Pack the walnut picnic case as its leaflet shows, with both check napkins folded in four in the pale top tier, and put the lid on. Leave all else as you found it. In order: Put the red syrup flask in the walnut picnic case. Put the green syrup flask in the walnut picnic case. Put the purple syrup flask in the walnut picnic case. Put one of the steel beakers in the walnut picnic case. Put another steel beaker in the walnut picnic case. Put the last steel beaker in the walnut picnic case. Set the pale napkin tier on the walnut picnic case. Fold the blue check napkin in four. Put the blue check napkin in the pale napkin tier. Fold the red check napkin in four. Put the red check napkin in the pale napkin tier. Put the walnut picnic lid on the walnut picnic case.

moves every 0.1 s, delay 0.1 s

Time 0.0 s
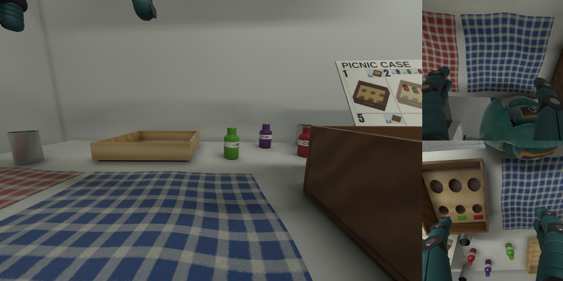C511 R529467276499600499400499507126t500425646i512574647m488574647e597438290 L466476294500600500600500493126t500575645i512426647m488426647e393432288 E503511

hold
R500497500e493507508 L500497500e501503504
R500490499501500500500e483514518 L500489499e503506511
R499481499e484504513 L500481499501500500500e505503513
R499475499e492486502 L500475500e507499512
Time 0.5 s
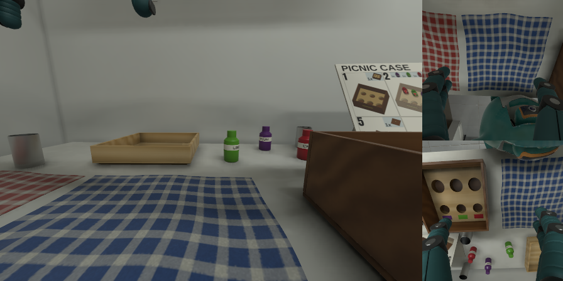C511 R529467275499600500400499507126t500425646i512574647m488574647e594444293 L466475293500600500600500493126t500575645i512426647m488426647e394436289 E503511

R500471499e498476495 L500471499e508496510
R500477499501500500500e501478494 L500477499e506492506
R500481500e502480493 L500481500e504491503
R500481500e503480492 L500481500e505492503
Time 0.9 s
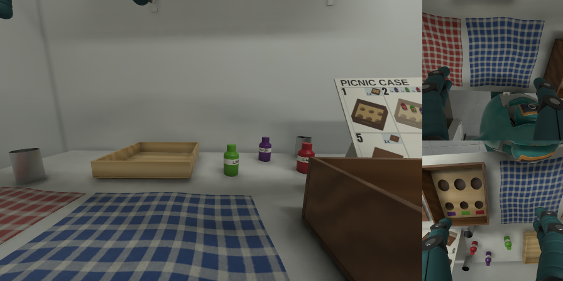C511 R529466273499600501400499507126t500425646i512574647m488574647e592446291 L466474291500600501600500493126t500575645i512426647m488426647e396444292 E503511

R501485501499500500500e503484492 L500486500e505495503
R501494502498500500500e505491493 L500495502499500500500e503501502
R500501502 L500501502e502507503
hold
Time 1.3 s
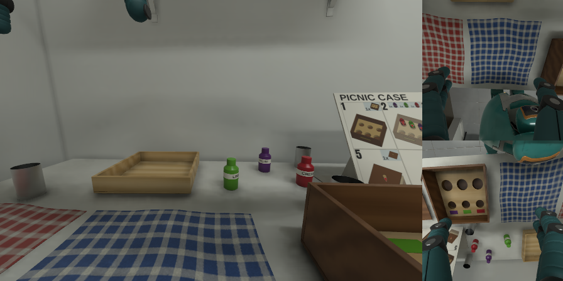C511 R529470273499600499400499507126t500425646i512574647m488574647e593448287 L466478291500600500600500493126t500575645i512426647m488426647e398452292 E503511

hold
hold
hold
E498510
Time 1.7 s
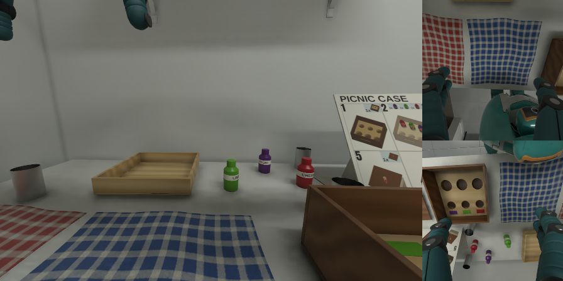C511 R529470273499600499400499507126t500425646i512574647m488574647e594448286 L466479291500600500600500492126t500575645i512426647m488426647e398453292 E503511

L500500500 E494534
E490560
E488574
E489564
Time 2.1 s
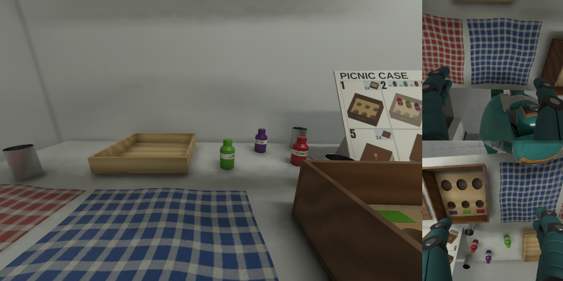C520 R528467273499600499400499504126t500425646i512574647m488574647e592445289 L464476290500600500600500495126t500575645i512426647m488426647e397450289 E502520

hold
hold
hold
hold
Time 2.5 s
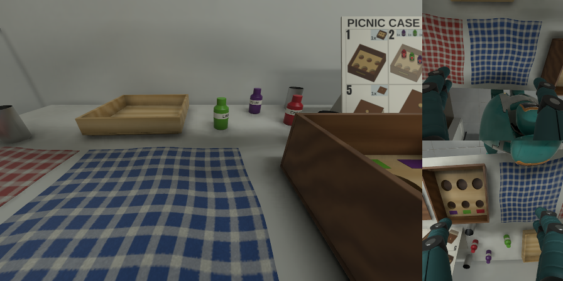C530 R526463275499600499400499501126t500425646i512574647m488574647e590441292 L462472289500600500600500498126t500575645i512426647m488426647e395446286 E500530

hold
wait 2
R503502504500504503500t500507500i500493500m500493500e512499494 L505505508500495500500t500492500i500508500m500508500e502496500
R505504508500508506500t500512500i500488500m500488500e525499487 L511511516500489500500t500488500i500512500m500512500e504492501
R508506511499511509500t500511500i500489500m500489500e531505485 L516515522500485500500t500489500i500511500m500511500e507489501
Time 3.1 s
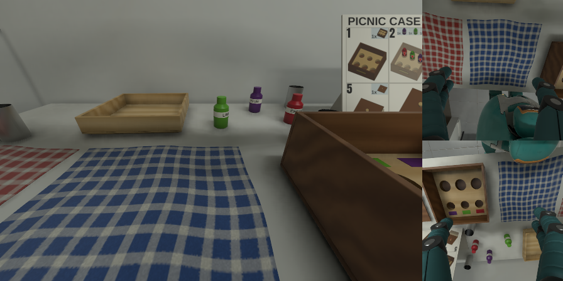C530 R527464276496600500400496505122t500430646i512569647m488569647e592441291 L464474291500600500600500504122t500570646i512431647m488431647e395445286 E500530

R509507513499513511500t500509499i500490499m500490499e532511484 L518516525500482500500t500492500i500511500m500511500e510487502
R509508513500515511500t500507500i500489500m500489500 L518518527500481500500t500493500i500511500m500511500e513491506
R508508513500515511500t500506500i500489500m500489500 L518519527501481500500t500494500i500511500m500511500e514499509
R508508513499515511500t500506500i500488500m500488500 L518519527501481500500t500494500i500511500m500511500
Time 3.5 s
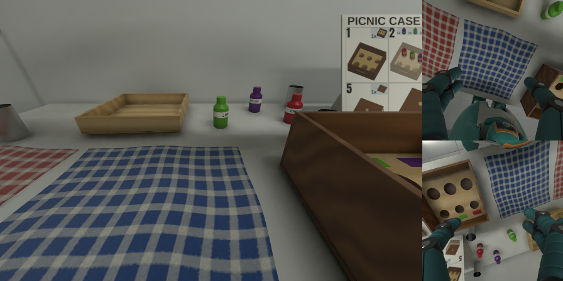C530 R530467281481598501405481525096t500442646i512554647m488554647e605445284 L471481302499600499595501530095t500558646i512446647m488446647e399440288 E500530

R509507513500514512500t500506500i500489500m500489500 L518517527501481500500t500494500i500511500m500511500
R509509513500514512500t500507500i500489500m500489500e525520480 L518519527500481500500t500493500i500511500m500511500
R508508513499515511500t500508500i500488500m500488500e524517479 L518519527501482500500t500492500i500511500m500511500
R508508513499515511500t500509500i500495500m500495500e522512476 L518519527501482500500t500491500i500505500m500505500
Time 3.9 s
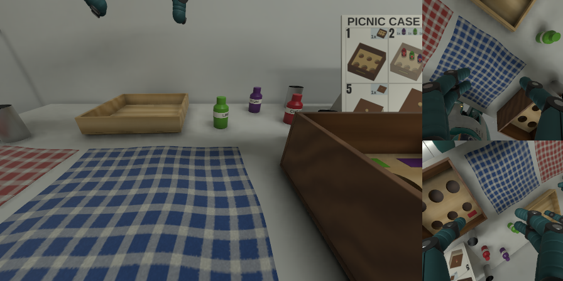C530 R533470287465593506417466545074t500449646i512541647m488541647e617452275 L480489314499600499583501556075t500551646i512459647m488459647e408443293 E500530

R508508513500514511500t500509500i500495500m500495500e523509472 L518518526501481499500t500491500i500505500m500505500
R509508512500514511500t500509500i500496500m500496500 L519518526501481499500t500491500i500504500m500504500
R509508512499514511500t500506500i500499500m500499500 L518519527500481500500t500490500
R508508513499514511500t500507499i500493499m500493499 L518519527500481500500t500493499i500507499m500507499
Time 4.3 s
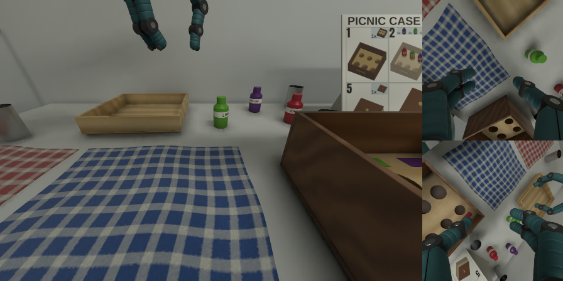C530 R537474293452587515436454562057t500460646i512534647m488534647e627456264 L488497325500600500564501577057t500540646i512465647m488465647e417447298 E500530

R507509513500515512500t500503500i500499500m500499500 L518519527501481500500t500497500i500501500m500501500
R507509512500515512500t500507499i500495499m500495499 L518518527501482500500t500499500
R508508512500514511500t500502500i500502500m500502500 L519518526501482500500t500499500
R508508512499514511500 L518518526501481500500
